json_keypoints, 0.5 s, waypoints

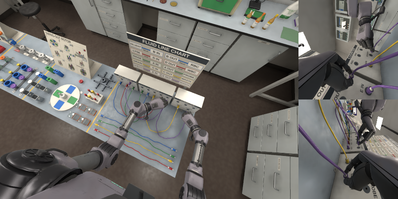R 528 -155 60, 76 2 -65, 17 96 23, 0, tips 11 36 124, 21 57 125, 5 45 63, -12 44 56, -28 40 51. L 528 36 123, 77 -28 -58, -18 77 -61, 1, tips 13 -35 124, 21 -58 126, 5 -45 63, -12 -43 56, -28 -40 51. Base. Camera 211 23 926, 33 15 -93, 42 -91 0
{"right": {"points": [436.5, -157.6, 137.6, 526.4, -165.0, 57.8, 529.8, -145.9, 62.4], "thumb": [10.9, 36.4, 123.6], "index": [21.4, 57.5, 125.3], "middle": [5.0, 44.8, 62.6], "ring": [-11.8, 43.5, 55.8], "little": [-27.7, 40.1, 51.1]}, "left": {"points": [436.1, 69.6, 192.1, 526.4, 44.2, 116.5, 530.3, 27.8, 129.6], "thumb": [13.5, -34.8, 123.7], "index": [21.4, -57.6, 125.6], "middle": [5.0, -44.8, 62.5], "ring": [-11.8, -42.7, 55.7], "little": [-27.7, -40.2, 50.8]}, "base": [0.0, 0.0, 0.000]}

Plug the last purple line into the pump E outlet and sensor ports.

{"right": {"points": [440.4, -157.4, 135.4, 530.1, -164.8, 55.4, 533.6, -145.7, 60.0], "thumb": [18.5, 48.8, 119.4], "index": [20.4, 43.8, 120.4], "middle": [5.0, 43.6, 63.2], "ring": [-11.8, 43.5, 54.9], "little": [-27.5, 40.2, 51.0]}, "left": {"points": [439.0, 69.1, 191.8, 529.4, 43.2, 116.6, 533.0, 27.7, 129.0], "thumb": [17.8, -49.6, 118.8], "index": [20.3, -43.4, 119.8], "middle": [5.0, -44.9, 62.4], "ring": [-11.6, -42.3, 55.7], "little": [-27.2, -38.7, 51.9]}, "base": [-0.1, 0.5, 0.000]}
